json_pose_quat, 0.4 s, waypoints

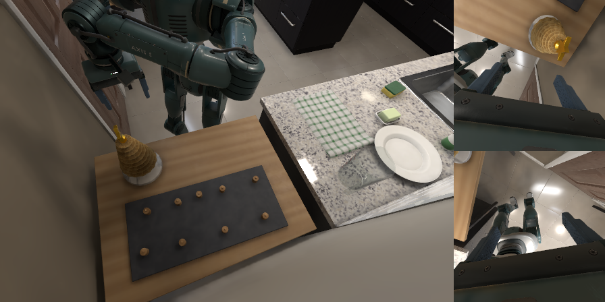R 234 -168 364, 0 0 -100, 0 -100 0, 110. L 417 88 320, 0 -2 -100, 84 -55 1, 93. Base. Camera 647 490 758, -45 -17 -88, -47 88 7
{"right": {"position": [0.234, -0.168, 0.364], "rotation": [0.000, -1.000, 0.002, 0.000], "gripper": 0.110}, "left": {"position": [0.417, 0.088, 0.320], "rotation": [0.008, 0.879, 0.476, -0.003], "gripper": 0.093}, "base": [0.000, 0.000, 0.000]}

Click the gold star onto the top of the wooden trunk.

{"right": {"position": [0.234, -0.169, 0.364]}, "left": {"position": [0.411, 0.087, 0.319], "rotation": [0.006, 0.879, 0.476, -0.006], "gripper": 0.110}}
